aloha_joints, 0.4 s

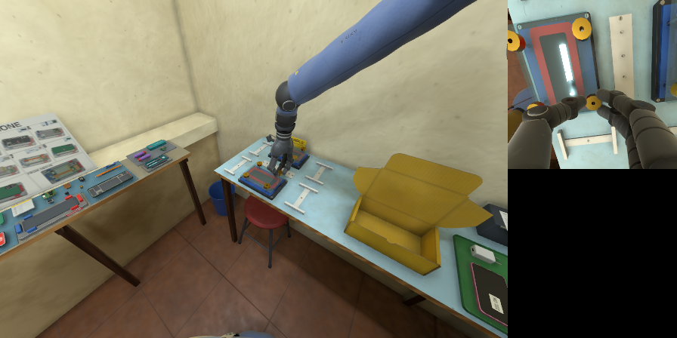R joints 129 10 -141 106 -40 27 -137, 747 -36 66, 0 0 -100, 74 -68 0, 16, tips 0 -21 176, 15 15 178, -15 19 178. Torso joints 556. Base. Camera 141 8 581, 76 9 -64, 12 -99 0
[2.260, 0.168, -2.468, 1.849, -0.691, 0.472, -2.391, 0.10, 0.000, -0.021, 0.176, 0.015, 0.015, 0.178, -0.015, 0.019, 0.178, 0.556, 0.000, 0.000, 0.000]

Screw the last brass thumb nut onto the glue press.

[2.189, 0.236, -2.344, 1.835, -0.849, 0.431, -1.618, 0.00, 0.000, -0.015, 0.174, 0.015, 0.010, 0.176, -0.015, 0.011, 0.176, 0.556, 0.000, 0.000, 0.000]
